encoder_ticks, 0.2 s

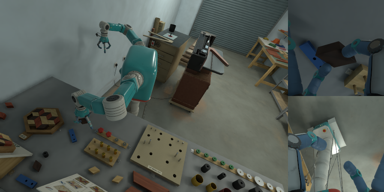R joints 75 77 -51 117 -77 101 37, 392 -309 241, 1 0 -100, -93 -37 -1, 40, tips 0 -27 112, 97 0 108, 0 27 111, -96 0 109. L joints 65 106 -83 130 -89 65 -85, 300 446 87, 0 1 -100, -54 -84 -1, 27, tips 0 21 111, 86 0 117, 0 -20 111, -88 0 115. Torso joints 474. Base. Camera -1 1001 893, -6 -75 -66, -98 -9 19
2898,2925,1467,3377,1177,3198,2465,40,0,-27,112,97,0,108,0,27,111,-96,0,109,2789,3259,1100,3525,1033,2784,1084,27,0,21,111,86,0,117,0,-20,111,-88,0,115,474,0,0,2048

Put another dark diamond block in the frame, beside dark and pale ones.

2899,2924,1467,3375,1176,3199,2465,40,0,-28,112,96,0,108,0,27,111,-96,0,109,2820,3203,1134,3408,1090,2845,1134,12,0,9,104,84,0,118,0,-3,100,-82,0,119,474,0,0,2048
